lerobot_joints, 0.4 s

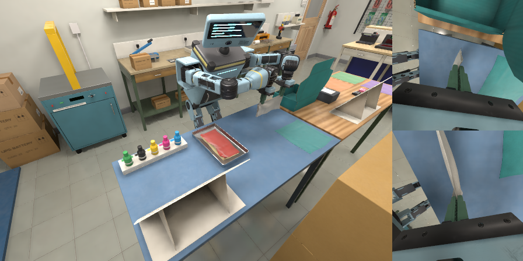R joints 116 -7 -83 85 90 -98 2, 409 122 138, -1 -1 -100, 100 -1 -1, 2. L joints 116 69 -81 123 -85 97 -35, 410 321 140, 0 0 -100, 100 1 0, 2. Torso joints 410. Base. Camera 1058 -820 740, -66 41 -63, 54 84 -1
{"right_j1.pos": 116.5, "right_j2.pos": -7.1, "right_j3.pos": -82.6, "right_j4.pos": 84.5, "right_j5.pos": 90.0, "right_j6.pos": -97.9, "right_j7.pos": 2.3, "right_grip.pos": 2, "left_j1.pos": 115.8, "left_j2.pos": 69.1, "left_j3.pos": -80.8, "left_j4.pos": 123.4, "left_j5.pos": -85.3, "left_j6.pos": 97.1, "left_j7.pos": -34.9, "left_grip.pos": 2, "t1.pos": 410.2, "forward.pos": 0.0, "left.pos": 0.0, "turn_left.pos": 0.0}

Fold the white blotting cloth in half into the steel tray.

{"right_j1.pos": 117.9, "right_j2.pos": -7.4, "right_j3.pos": -81.2, "right_j4.pos": 84.0, "right_j5.pos": 91.2, "right_j6.pos": -99.4, "right_j7.pos": 2.2, "right_grip.pos": 3, "left_j1.pos": 119.5, "left_j2.pos": 68.8, "left_j3.pos": -81.9, "left_j4.pos": 122.9, "left_j5.pos": -83.0, "left_j6.pos": 98.4, "left_j7.pos": -34.8, "left_grip.pos": 3, "t1.pos": 409.3, "forward.pos": 0.1, "left.pos": -0.1, "turn_left.pos": 0.0}
